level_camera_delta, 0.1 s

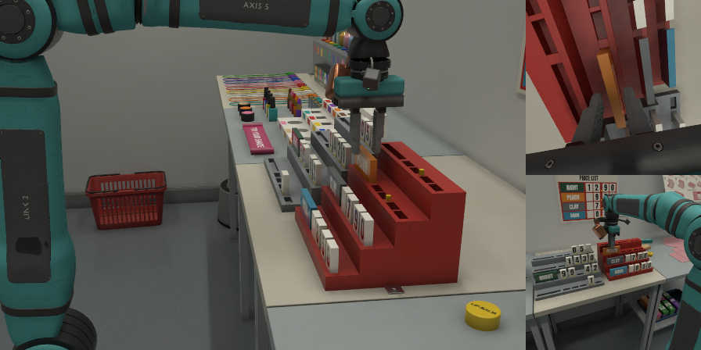R 178 278 1002, 0 100 0, -99 0 -11, 26. Camera 432, 0 31 95, 100 1 0

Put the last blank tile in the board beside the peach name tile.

R512469535
